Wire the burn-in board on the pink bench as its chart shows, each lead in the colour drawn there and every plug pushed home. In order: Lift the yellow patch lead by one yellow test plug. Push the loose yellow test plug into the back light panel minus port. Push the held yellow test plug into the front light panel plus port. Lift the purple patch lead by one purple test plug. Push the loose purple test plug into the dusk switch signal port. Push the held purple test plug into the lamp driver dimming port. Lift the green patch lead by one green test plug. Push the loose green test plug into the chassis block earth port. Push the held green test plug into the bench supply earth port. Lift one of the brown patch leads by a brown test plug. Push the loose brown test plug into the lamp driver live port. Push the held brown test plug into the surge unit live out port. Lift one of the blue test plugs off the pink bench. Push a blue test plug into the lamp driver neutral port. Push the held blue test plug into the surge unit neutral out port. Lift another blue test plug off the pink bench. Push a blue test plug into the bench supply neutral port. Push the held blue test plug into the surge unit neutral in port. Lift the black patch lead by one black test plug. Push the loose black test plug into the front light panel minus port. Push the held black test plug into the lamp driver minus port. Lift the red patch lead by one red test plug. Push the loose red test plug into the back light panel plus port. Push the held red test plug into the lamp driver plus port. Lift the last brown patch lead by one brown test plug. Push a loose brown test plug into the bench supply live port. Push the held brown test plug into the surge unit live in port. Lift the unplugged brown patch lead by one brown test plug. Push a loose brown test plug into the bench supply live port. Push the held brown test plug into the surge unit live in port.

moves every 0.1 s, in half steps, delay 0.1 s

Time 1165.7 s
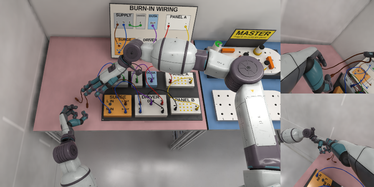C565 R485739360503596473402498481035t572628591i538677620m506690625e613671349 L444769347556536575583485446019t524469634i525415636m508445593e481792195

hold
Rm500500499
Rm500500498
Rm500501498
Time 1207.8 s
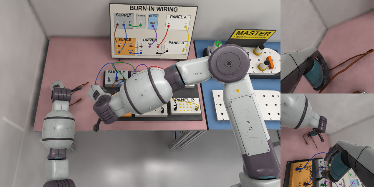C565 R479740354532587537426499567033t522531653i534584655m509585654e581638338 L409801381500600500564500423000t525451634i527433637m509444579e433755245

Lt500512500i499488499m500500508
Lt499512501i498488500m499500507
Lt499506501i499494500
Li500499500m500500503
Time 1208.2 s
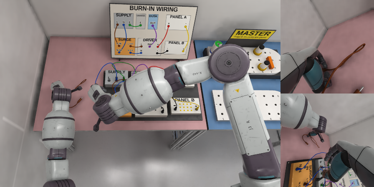C565 R479740354532587537426499567033t522531653i534584655m509585654e581638338 L409801381500600500563500423008t524462633i526421635m509446590e433755245

hold
hold
hold
hold
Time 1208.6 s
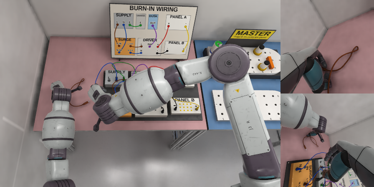C565 R479740354532587537426499567033t522531653i534584655m509585654e581638338 L409801381500600500563500423010t524464633i526420635m509446593e433755245

hold
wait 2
L495500496
L489498490
L482498485
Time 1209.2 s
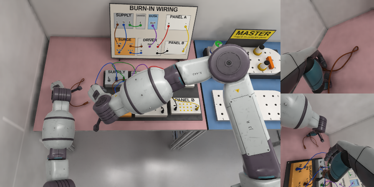C565 R479740354532587537426499567033t522531653i534584655m509585654e581638338 L409801381500600500563500423010t524464633i526420635m509446593e433755245

L478498483
L480500484
L482502485e486492486
L487504489
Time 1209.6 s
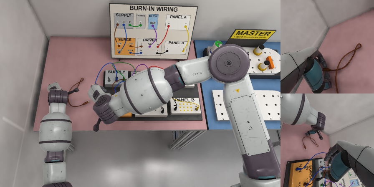C565 R479740354532587537426499567033t522531653i534584655m509585654e581638338 L405800378500600500563500423010t524464633i526420635m509446593e431755242

hold
hold
hold
hold
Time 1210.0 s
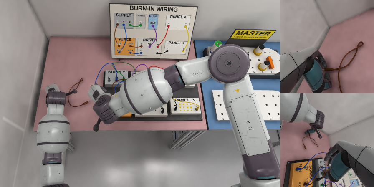C565 R479740354532587537426499567033t522531653i534584655m509585654e581638338 L403801377500600500563500423010t524464633i526420635m509446593e430754241

hold
hold
hold
hold
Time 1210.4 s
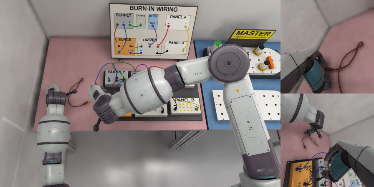C565 R479740354532587537426499567033t522531653i534584655m509585654e581638338 L403801377500600500563500423010t524464633i526420635m509446593e430754241

hold
hold
hold
hold
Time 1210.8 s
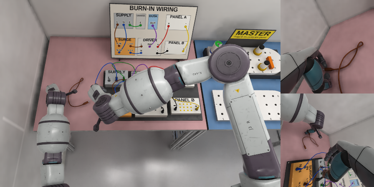C565 R479740354532587537426499567033t522531653i534584655m509585654e581638338 L403801377500600500563500423010t524464633i526420635m509446593e430754241

hold
L498500499500512500500
L497502501500524500500
L495502502500536500500
L497502503499542497500
